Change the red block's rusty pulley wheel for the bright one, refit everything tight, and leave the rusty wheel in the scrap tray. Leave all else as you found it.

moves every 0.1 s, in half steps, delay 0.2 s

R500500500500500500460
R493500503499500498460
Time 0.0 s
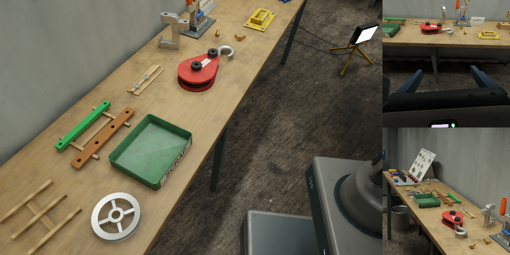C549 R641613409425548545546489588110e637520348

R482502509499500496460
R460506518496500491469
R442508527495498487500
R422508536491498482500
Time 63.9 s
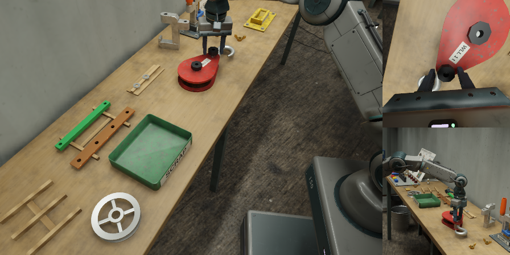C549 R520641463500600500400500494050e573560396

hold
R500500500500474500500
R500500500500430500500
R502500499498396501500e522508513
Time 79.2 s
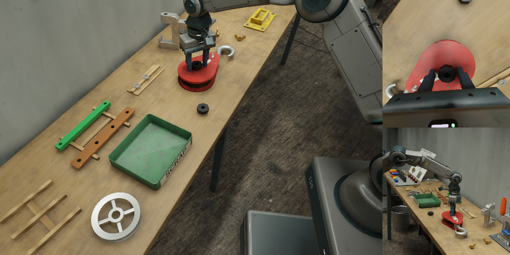C549 R505643443500600500406500467050e567553388

R500498500500618500500
R500500500501618502500e481498484
R497500499501618502500
R499500498501618502500
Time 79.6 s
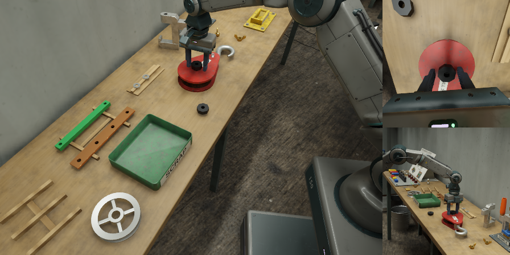C549 R506643443500600500412500548050e562552384

R500500500501612502500
R500500500500580500500
R500498500500544500500
R500500500500516500500
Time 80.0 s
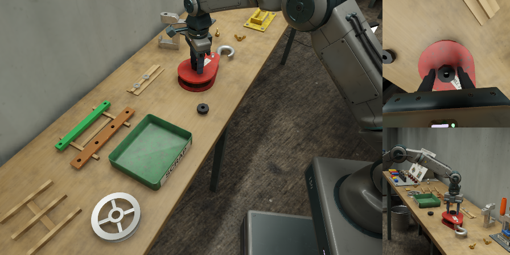C549 R505643443499600500473500596050e558552380

hold
hold
R500500500500500500460
R499500498500500500460
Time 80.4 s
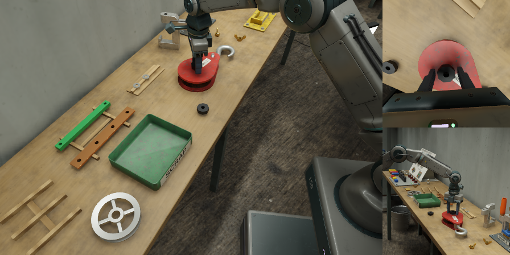C549 R506643443500600500485500599050e557552379

R500500500500500500460
hold
R500500500500492500500
R500500500500454500500
R500500500499412498500e522498517
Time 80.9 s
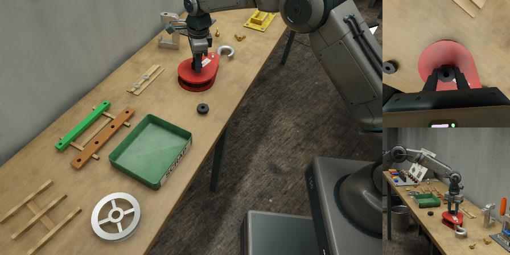C549 R506643443500600500485500599036e557552379

R500500500499386498500
R500500500499382498500
R502500499501382497500
R502500499501382497500
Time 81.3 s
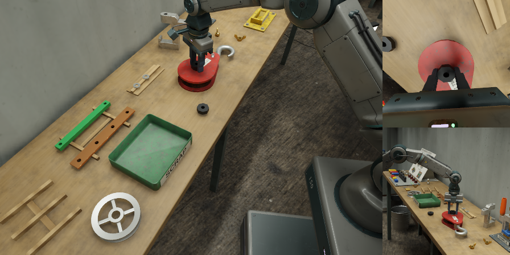C549 R505643443499600500438500579036e560552382

R502500499500382496500
R502502499500382496500e524510523
R502502499499382496500
R504502499499382496500
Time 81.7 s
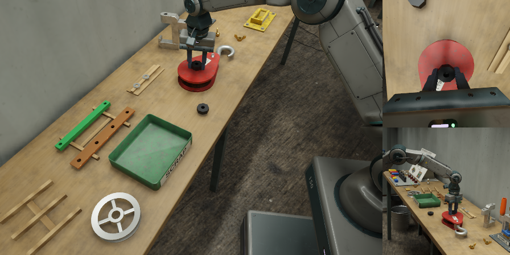C549 R505643443499600500400499507036e564552385

R504502500500382496500
R504502500500382496500
R504502500500382496500
R504502500500382496500
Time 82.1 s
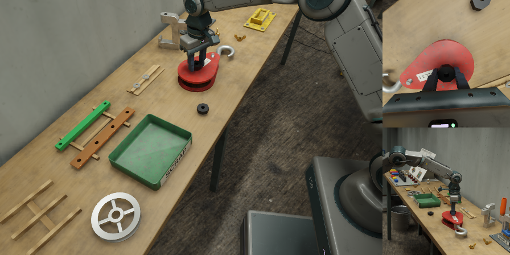C549 R505642443499600500428499431036e569554390

R504502500502382495500e519516521
R504504500502382495500
R505504502500382496500
R505504502501382497500
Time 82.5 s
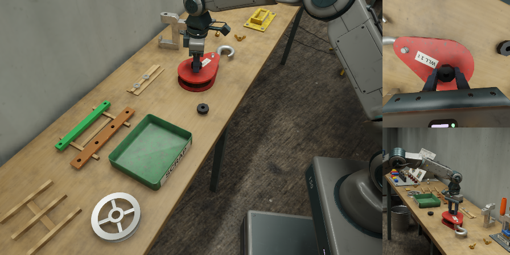C549 R505642443499600499503499400036e573556394

R505504502501382497500
R505504502500382496500
R505504502501382497500e516520520
R505504502501382497500
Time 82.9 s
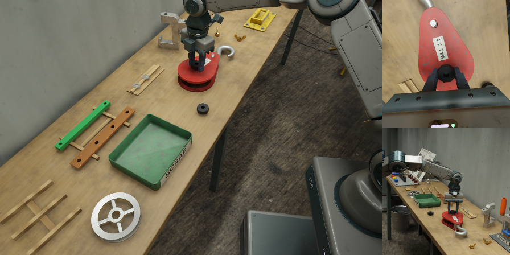C549 R505642443499600499576500435036e577559397

R505506502501382497500
R505506502501382497500
R505506502500382496500e513524517
R505506502500388496500
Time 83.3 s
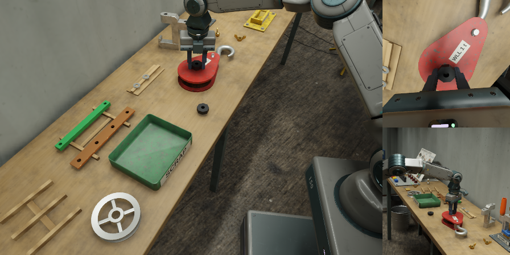C549 R505642443499600500599501512036e580563401

R503506503501420497500
R503506503501456497500
R503506503501482497500
hold
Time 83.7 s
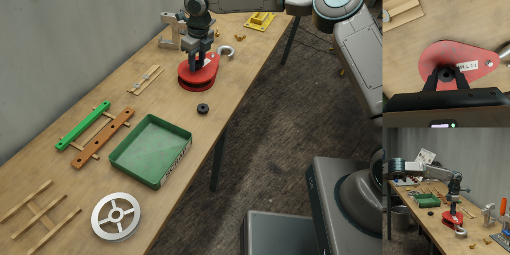C549 R505642443499600499565501576036e583567403

hold
R503506503501502497514
hold
hold
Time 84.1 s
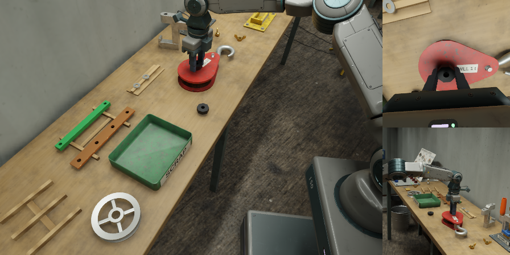C549 R505642443499600499558501581036e583567404

hold
R502500499502508499500
R500500500502546499500
R499500498500588500500
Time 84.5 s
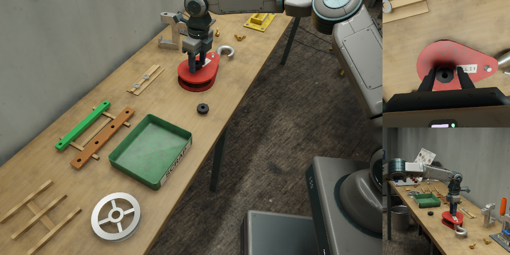C549 R505642443500600500559500581050e583567404

R497500499501614502500e489486489
R500498500503618501500
R502498499503618501500
R500498500501618502500
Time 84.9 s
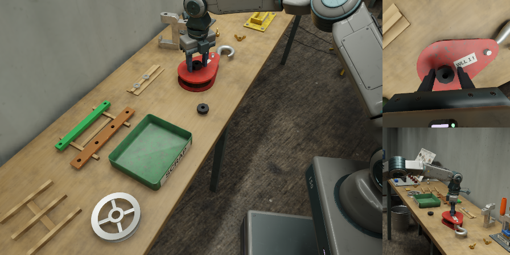C549 R505643443500600500591500541050e581565402

R500498500501618502500
R500500500501618502500
R499498498501618502500e484486485
R500500500501618502500
